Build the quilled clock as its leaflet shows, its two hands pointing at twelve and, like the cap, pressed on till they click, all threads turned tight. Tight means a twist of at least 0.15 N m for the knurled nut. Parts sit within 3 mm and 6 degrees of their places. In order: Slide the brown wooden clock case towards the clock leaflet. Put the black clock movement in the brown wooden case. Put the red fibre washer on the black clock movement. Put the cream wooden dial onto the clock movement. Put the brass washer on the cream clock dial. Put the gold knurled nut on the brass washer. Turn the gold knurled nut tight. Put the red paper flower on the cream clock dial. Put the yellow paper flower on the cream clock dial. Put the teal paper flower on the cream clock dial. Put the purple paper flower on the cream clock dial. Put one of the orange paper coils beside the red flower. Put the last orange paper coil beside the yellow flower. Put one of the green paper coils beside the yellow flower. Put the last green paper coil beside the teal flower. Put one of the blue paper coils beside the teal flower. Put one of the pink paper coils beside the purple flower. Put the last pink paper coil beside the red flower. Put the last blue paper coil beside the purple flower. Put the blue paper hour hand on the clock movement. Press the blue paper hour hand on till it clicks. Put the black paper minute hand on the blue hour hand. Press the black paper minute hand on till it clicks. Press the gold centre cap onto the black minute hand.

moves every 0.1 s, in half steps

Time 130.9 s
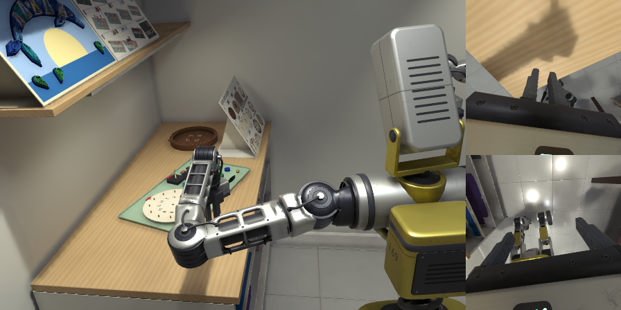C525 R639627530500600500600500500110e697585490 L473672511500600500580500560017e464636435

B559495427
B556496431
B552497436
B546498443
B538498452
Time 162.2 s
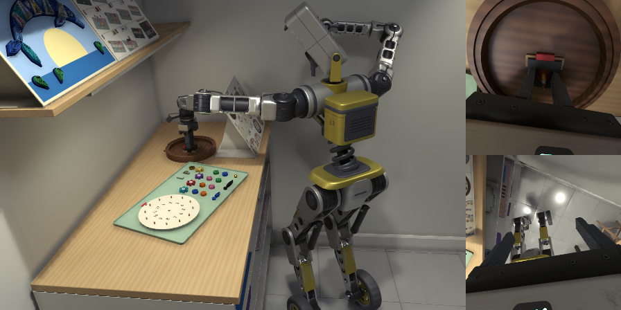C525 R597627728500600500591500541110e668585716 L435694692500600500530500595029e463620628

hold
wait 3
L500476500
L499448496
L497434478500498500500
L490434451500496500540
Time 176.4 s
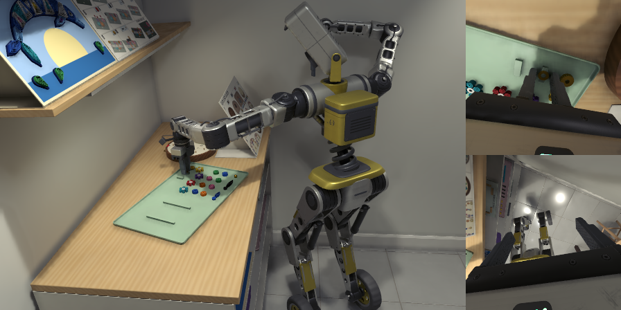C525 R597627728500600500591500541110e668585716 L435697635500600500542500591026e474632575

hold
hold
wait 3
L500478500
L500456502e502504498
L501438518e494504511
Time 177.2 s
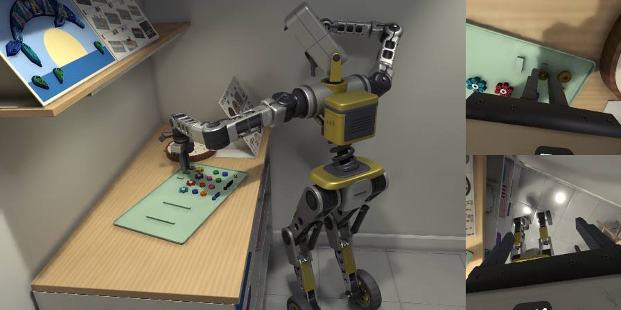C525 R597627728500600500591500541110e668585716 L435692635500600500542500591018e474632575

L500432540
L499444571
L501462595
L501480609
L502494613
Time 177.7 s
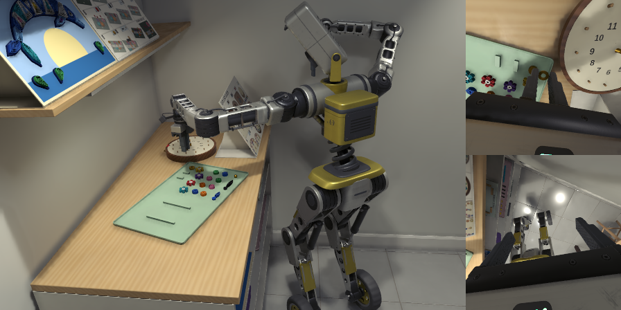C525 R597627728500600500591500541110e668585716 L435680656500600500542500591018e466625591

L502500611
L501500607
L499502597
L501504585
L501506569e503486570
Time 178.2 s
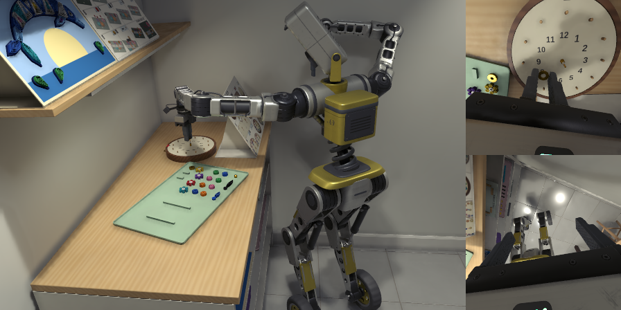C525 R597627728500600500591500541110e668585716 L435680684501600500542500591018e462617617

L501508555
L499512535500498502500
L499516516
L499512504
hold
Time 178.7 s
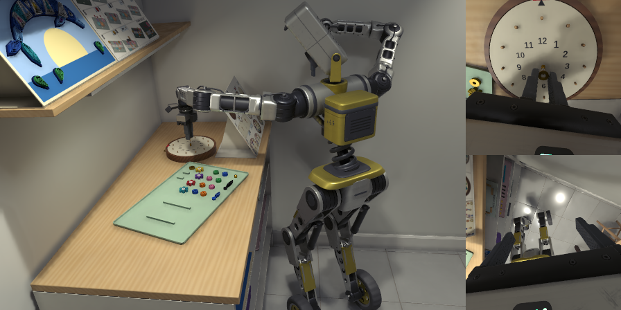C525 R597627728500600500591500541110e668585716 L435683692500600500541500591018e463617627

hold
hold
L500502498
L500506498
L500514500
L500524500
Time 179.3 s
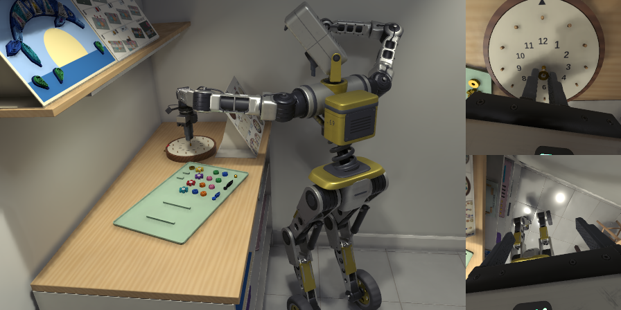C525 R597627728500600500591500541110e668585716 L435685692500600500541500591018e463617627

L500534500
L500540500
L500530500
L498514500
hold
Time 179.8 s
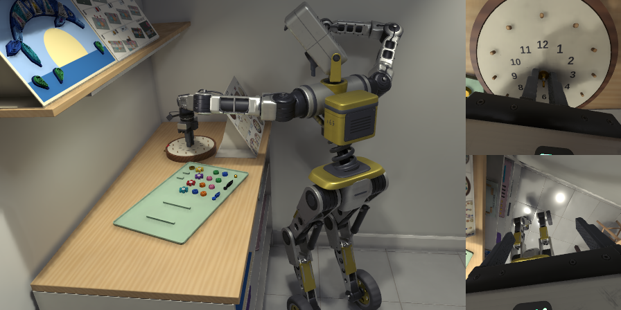C525 R597627728500600500591500541110e668585716 L435693692500600500541500591018e462620628

L500502500
hold
hold
L500502500500500500506
hold
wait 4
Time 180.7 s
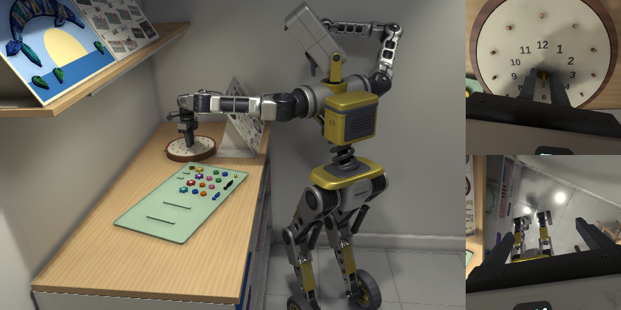C525 R598627728500600500591500541110e668585716 L435693692500600500541500591024e462620628

L500476500
L501452496
L502438475500494500500
L506440448500488500507
L509460416500482500500
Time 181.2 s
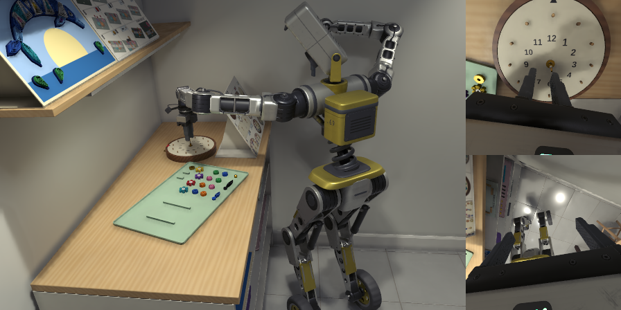C525 R598627728500600500591500541110e668585716 L436681686499600500537500593032e462617619

L511484391500476498500
L511498379500474498500
L513506380500476500500
L513518393500478500500
L510530409498480498500
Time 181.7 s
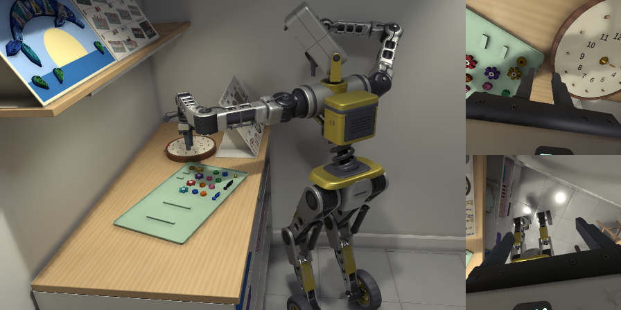C525 R597627728500600500591500541110e668585716 L439680656499600501515499599031e467626588

L506542434498484498500
L504548459500486500500e519520467
L502544477498490500500e510516484
L501532492500494500500
L500518498500496500500
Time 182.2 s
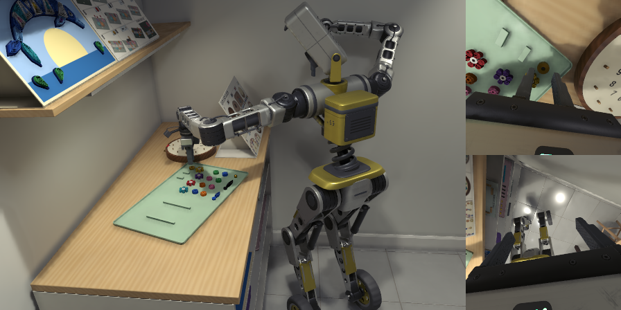C525 R597627728500600500591500541110e668585716 L440691645500600500504500600031e471631580

hold
hold
hold
L500514500
L500530500
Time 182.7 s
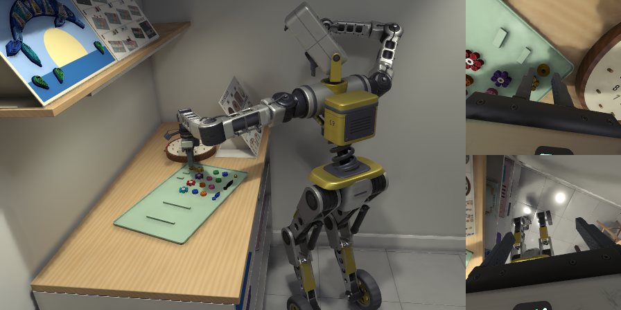C525 R598627728500600500591500541110e668585716 L440694645500600500503500600031e471631580

L498530500
L498522500
L500512500
hold
hold
L500500500500500500489
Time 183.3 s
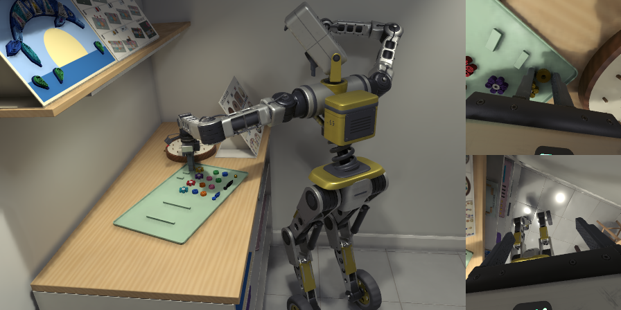C525 R597627728500600500591500541110e668585716 L440698645500600500503500600031e470630581

hold
hold
hold
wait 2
L500476500500498500500
L500452502500490500500
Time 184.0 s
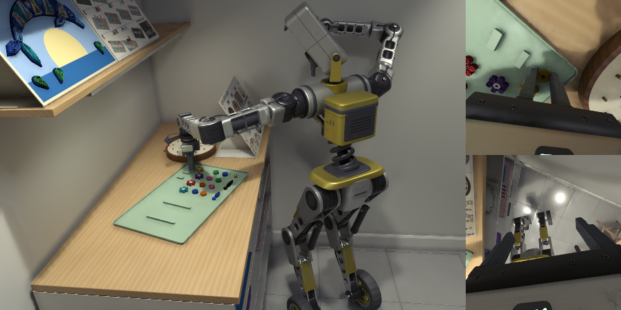C525 R597627728500600500591500541110e668585716 L440696645500600500502500600024e471630580

L500436512500470500500
L499434529500448500500
L494442552500436498500
L491454572500430498500
L492470586498428500500
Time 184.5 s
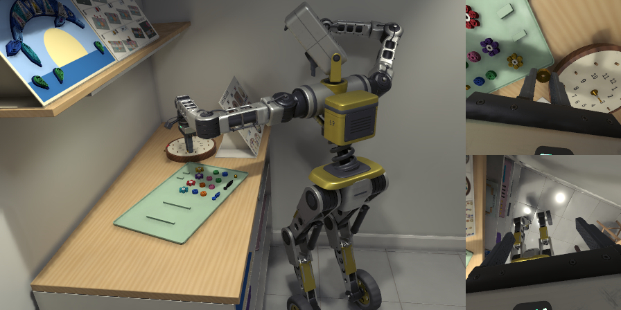C525 R597627728500600500591500541110e668585716 L439680656500600500455500589024e466626589

L492486590500428502500e477462585
L491496593500430502500e482460590
L490498591502430500500
L493502584502436500500
L492504574500442502500
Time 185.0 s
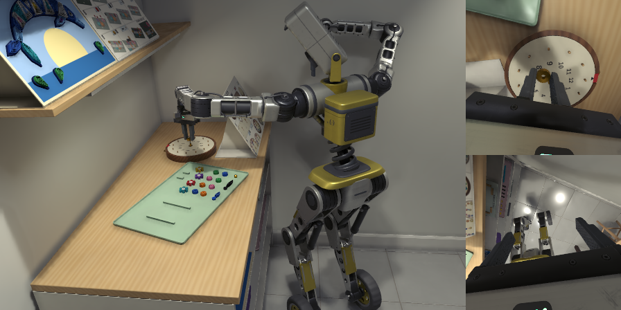C525 R597627728500600500591500541110e668585716 L436679680501600500410500543024e462617613

L494506562500452502500
L496508549502462500500
L497512529500474500500
L498516514500486500500
L499512504
